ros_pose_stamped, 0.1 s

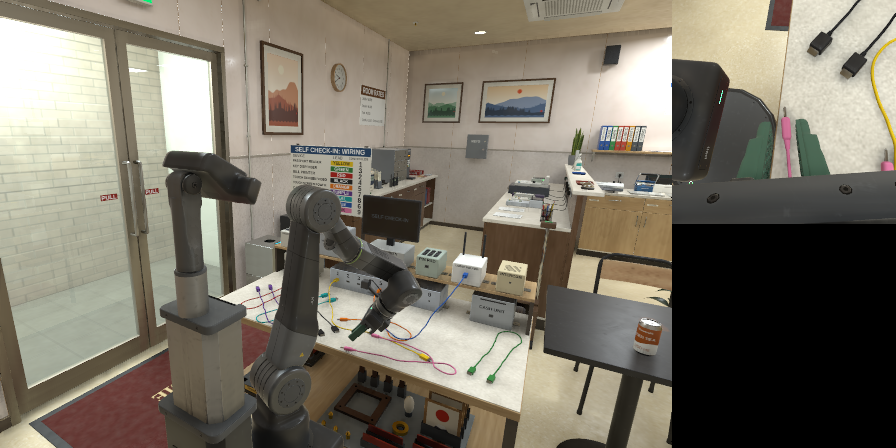R 348 -54 61, -12 63 -77, 98 19 0, 21. Base. Camera -555 -516 656, 83 50 -24, 51 -86 2
pose: {position: {x: 0.3484, y: -0.0537, z: 0.0615}, orientation: {x: -0.597, y: -0.726, z: -0.218, w: 0.263}}
gripper: {position: 0.0209}
base: {forward: 0.0000, left: 0.0000, turn_left: 0.000}

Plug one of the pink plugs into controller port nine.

pose: {position: {x: 0.3476, y: -0.0501, z: 0.0533}, orientation: {x: -0.597, y: -0.725, z: -0.218, w: 0.264}}
gripper: {position: 0.0214}
